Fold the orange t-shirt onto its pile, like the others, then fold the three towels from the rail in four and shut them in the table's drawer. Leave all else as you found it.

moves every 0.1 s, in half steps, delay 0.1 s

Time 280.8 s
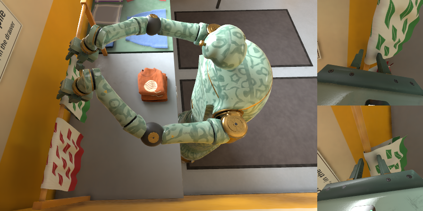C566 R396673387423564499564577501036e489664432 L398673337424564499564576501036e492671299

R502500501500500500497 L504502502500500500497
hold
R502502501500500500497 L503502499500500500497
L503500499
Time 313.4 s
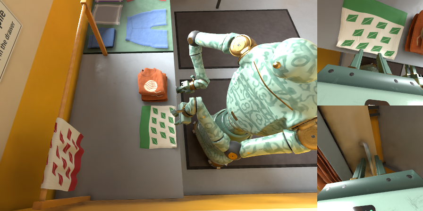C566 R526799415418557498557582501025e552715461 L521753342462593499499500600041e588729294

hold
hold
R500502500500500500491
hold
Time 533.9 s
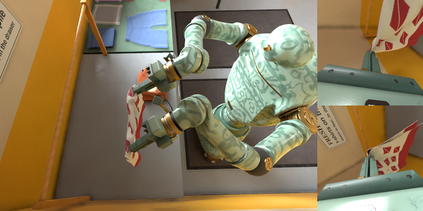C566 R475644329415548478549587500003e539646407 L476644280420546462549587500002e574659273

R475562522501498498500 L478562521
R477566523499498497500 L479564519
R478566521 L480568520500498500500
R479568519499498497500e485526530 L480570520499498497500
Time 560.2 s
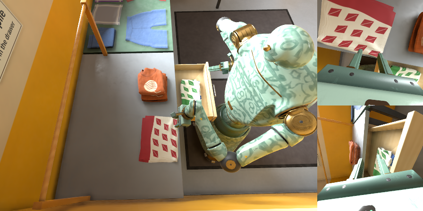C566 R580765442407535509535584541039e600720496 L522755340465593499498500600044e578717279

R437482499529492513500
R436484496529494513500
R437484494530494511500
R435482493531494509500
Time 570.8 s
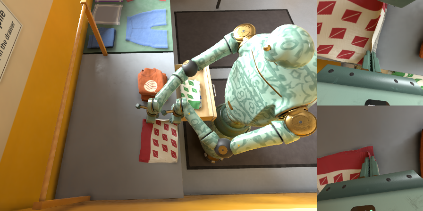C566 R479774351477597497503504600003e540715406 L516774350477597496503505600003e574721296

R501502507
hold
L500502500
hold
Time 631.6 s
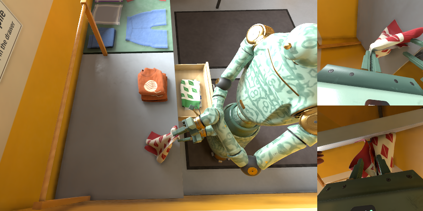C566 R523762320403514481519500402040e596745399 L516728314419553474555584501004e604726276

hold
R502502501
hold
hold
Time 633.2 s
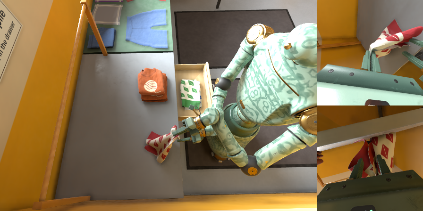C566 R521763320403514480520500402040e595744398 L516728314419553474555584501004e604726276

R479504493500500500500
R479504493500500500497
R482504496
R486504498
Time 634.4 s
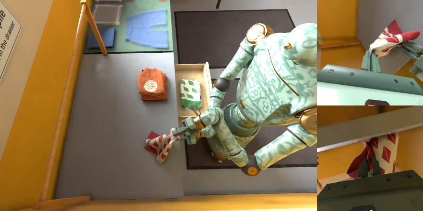C566 R515763318403514481519500402012e592741395 L516728314419553474555584501004e604726276

hold
hold
hold
hold
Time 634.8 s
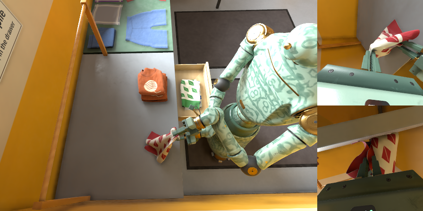C566 R515763318403514481519500402012e592741395 L516728314419553474555584501004e604726276

hold
hold
hold
hold
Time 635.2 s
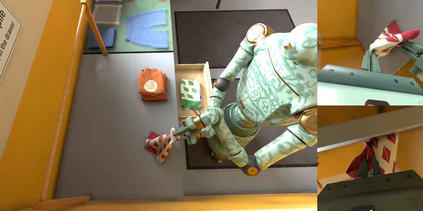C566 R515763318403514481519500402012e592741395 L516728314419553474555584501004e604726276

hold
hold
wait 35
R500502500500500500494
R500502500500500500494
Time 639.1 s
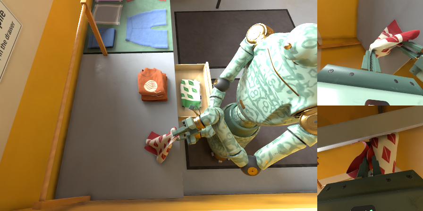C566 R515763318403514481519500402012e592741395 L516728314419553474555584501004e604726276

R500502500500500500494
R502502501500500500495
hold
hold
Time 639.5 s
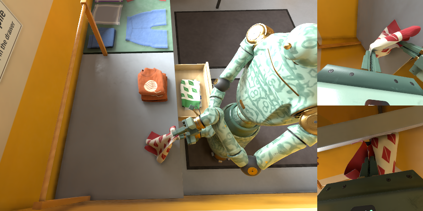C566 R515763318403514481519500402002e592741395 L516728314419553474555584501004e604726276

R501502498
hold
hold
R500502500
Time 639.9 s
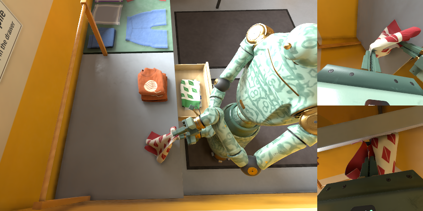C566 R515763318403514481519500402002e592741395 L516728314419553474555584501004e604726276

hold
hold
hold
hold
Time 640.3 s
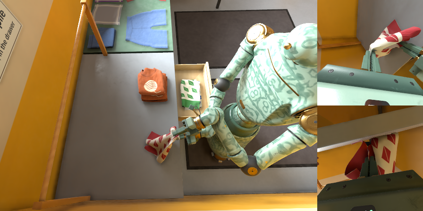C566 R515763318403514481519500402002e592741395 L516728314419553474555584501004e604726276

R508502501502498501500 L502502501
R516502503506498501500 L504504500
R523502503508496501500 L504506500
R524502504510496502500e501508518 L504508500
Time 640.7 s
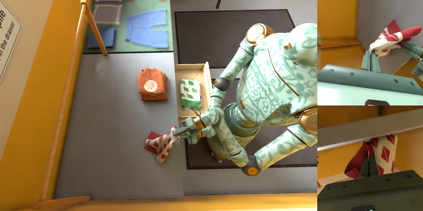C566 R518763319403514480521504402002e593743397 L517728314419553474555584501004e604726276

R526502505513496501500 L504508500
R526502505513496501500 L505510498
R527504508513496501500 L505512498
R526502509513494501500 L507514499
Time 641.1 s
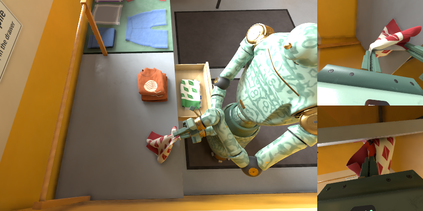C566 R524763320404516478524513404002e594745401 L518730313419553474554584501004e605726275

R524502510514494502500 L507514499
R522502510516494503500 L508516497
R519502511521494503500 L509518495
R517504512527492503500 L509518495498500499500
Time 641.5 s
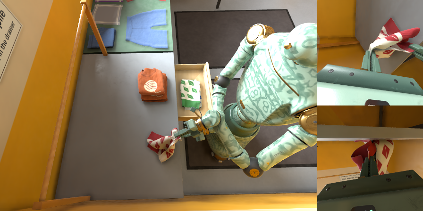C566 R529764322405517475528525408002e596748406 L519733313419553474554584501004e607728274

R514504513531490503500 L511520496
R513506515532490501500 L511524496501500498500
R513508515531492503500 L510526493501500498500
R512510516533492504500e488502523 L510524491499500497500
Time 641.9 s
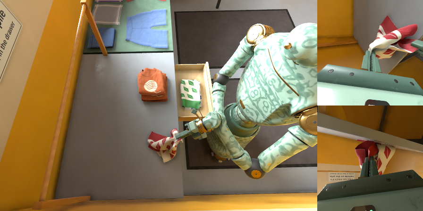C566 R532764325406522474534547418002e595749411 L521738311420554474556583501004e610729273

R510510517531490503500e485500524 L510526491499500497500
R507510518530492502500e488500523 L510528493
R507508518527492503500 L510526493501500498500
R506510516525492502500 L510524491
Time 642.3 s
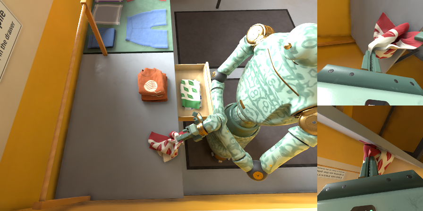C566 R534766329408527473538566435002e592749415 L523744309421555474557582501004e613730271

R504510515523494501500 L510524493501500498500
R503510514522494501500 L507524494499500497500
R503508514519494502500 L507520494
R501508513516496503500 L507516494
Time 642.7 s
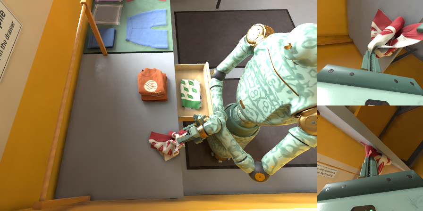C566 R534768333409530473540575448002e591749419 L525748308422556474558581501004e615731270

L503510497
R500504500503500499500 L503506499501500498500
R500502500
L500502500500500500500
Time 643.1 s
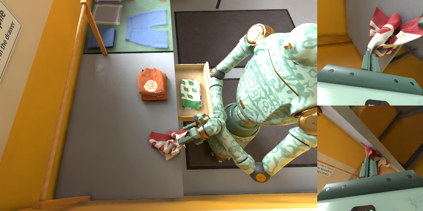C566 R534768333409531474540577450002e591749419 L525749308422557474559581501004e616731269

hold
hold
R503504503508498501500 L503508499
R503506508517496501500 L505516498
R501506512523494501500 L509524495501502498500
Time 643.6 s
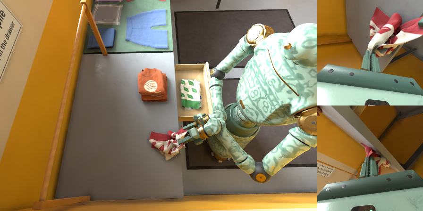C566 R534769333409532474541579454002e590749420 L526750308422557474559581501004e616732269

R501508512527494503500 L510528493
R503510512530494502500 L508530492503502499500
R503510512531494503500e488492501 L508532492503502499500e511494485
R502510510531494503500 L510534493503504499500
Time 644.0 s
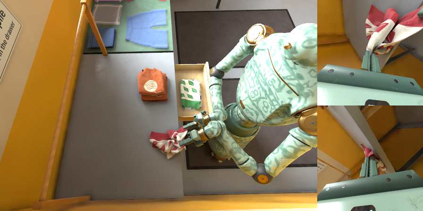C566 R535770336410536477541587473002e589748421 L527755306422558476560580501004e619732267

R501514507529496504500 L510534493503504499500
R502514505523498503500 L511534496503504499500
R501514507518500504500 L509534495503504499500
R501514507516500503500 L506530496503504499500
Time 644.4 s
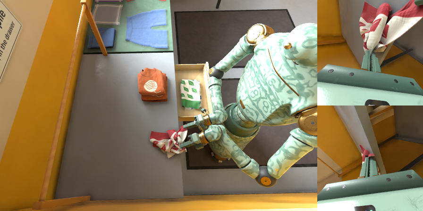C566 R535772338409537481539592491002e588748420 L529762305422559479560580501004e623732265

R502514505514500502500 L506528496503504499500
R501514503513502501500 L506524496
R502512501510502502500 L505520498501502498500
R502508501505500502500
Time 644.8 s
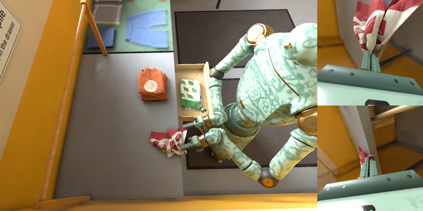C566 R535775339408538486538593500002e589748418 L530768304422560482561579501004e624732264

hold
R500502500 L500502500
hold
hold
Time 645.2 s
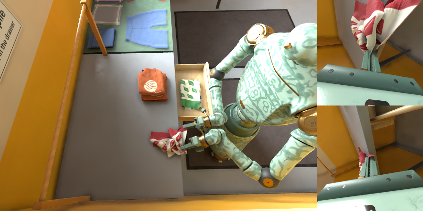C566 R535775339408537486537593502002e589748418 L530769304422561482561579501004e624732263

hold
R496482500501500498500 L497488501
R489462500500498496500 L493474501
R484452502499496493500e476488509 L489466500500498500500
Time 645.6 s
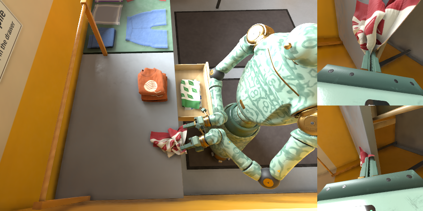C566 R534771338409539486539592502002e588747418 L530766304422561482561579501004e624731263

R482446501498496495500e475486507 L488464501499498502500
R478442499498498495500e477486503 L484458502499498502500
R476436500499498493500 L483454499
R474434500500496491500 L480452500497498501500
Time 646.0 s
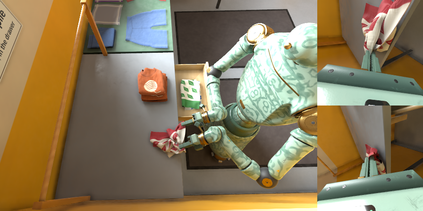C566 R529757339412544483544590502002e583744419 L526755304422560481561579501004e620729264

R470432500499496493500 L478450501
R468432499498496495500 L473448501499498502500
R463430499498496495500e467472490 L470444500499498502500
R459430499500496496500 L465442500499498502500
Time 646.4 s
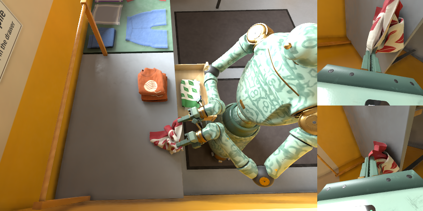C566 R522743338414547480548588502002e577740418 L521745304422559479560580501004e614726266

R456432500500496496500 L461440498498498504500e459470508
R454432500 L459440499e456466511
R450432500499498497500 L454440500499498502500
R448436499499498497500 L452440501499498502500
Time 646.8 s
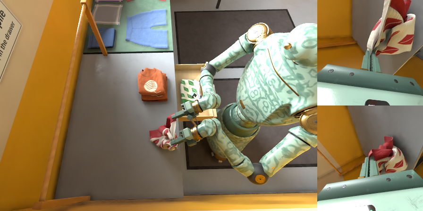C566 R512728338416550478550586503002e570733414 L511732304421558478559581502004e605720269

R448440499497496497500 L450442500498498504500
R448444499 L450446500
R445448500499496497500 L448450499
R445454500 L448454499498498504500
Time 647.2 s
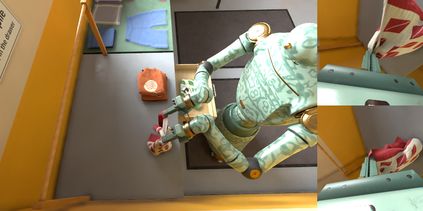C566 R500715338418551476552585503002e563723412 L500720304421557477558581502004e596713274

R447458501498498499500e469448495 L450460500
R450462500 L450466500498500504500
R450466500498498499500 L450468500498500504500
R452472499 L451472498
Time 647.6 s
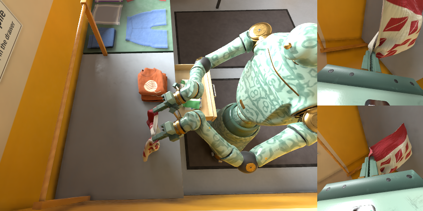C566 R488707338419552474553585503002e558713411 L489712304420555476557582501004e590705280

R454476501499498502500 L452476499498498504500
R456480500499498502500 L456480500
R461482500 L461482500498500504500
R465486500498498499500 L463484499
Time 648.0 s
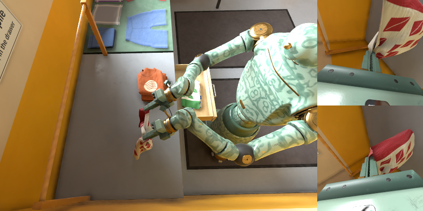C566 R477701338419552473553585504002e555706409 L477706304419553475555584501004e584699286

R470490500 L470488500
R482494501 L483494499
hold
hold
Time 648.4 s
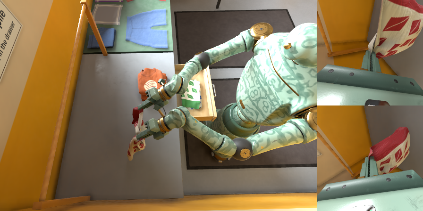C566 R474700338419552472553585503002e554702409 L474705304419553475555584501004e582695290

hold
hold
hold
hold
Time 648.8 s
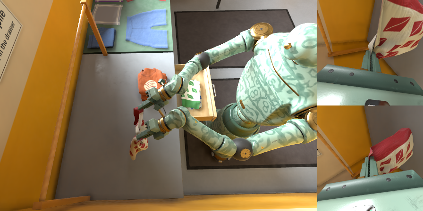C566 R474700338419552472553585503002e554702409 L474705304419553475555584501004e583695290

hold
hold
hold
hold
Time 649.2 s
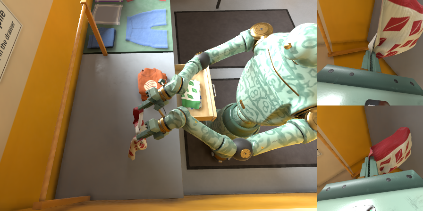C566 R474700338419552472553585503002e554702409 L474705304419553475555584501004e583695290

hold
hold
hold
hold
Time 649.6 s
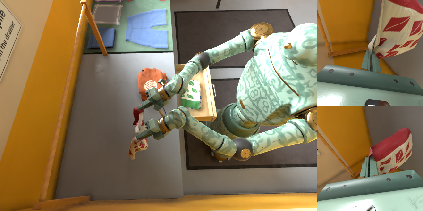C566 R474700338419552472553585503002e554702409 L474705304419553475555584501004e583695290

hold
hold
hold
hold
